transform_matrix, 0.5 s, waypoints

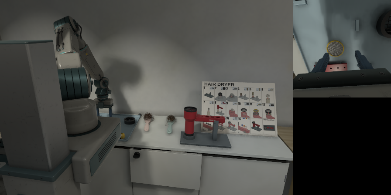R 519 106 56, 0 0 -100, 2 -100 0, 70. Base. Camera -569 -400 557, 93 20 -31, 21 -98 -2
matrix: 1.000 0.023 0.001 0.519 0.023 -1.000 0.002 0.106 0.001 -0.002 -1.000 0.056; gripper: 0.070
base: 0.000 0.000 0.000

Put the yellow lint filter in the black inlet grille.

matrix: 1.000 0.025 -0.009 0.523 0.025 -1.000 -0.001 0.129 -0.009 0.001 -1.000 0.041
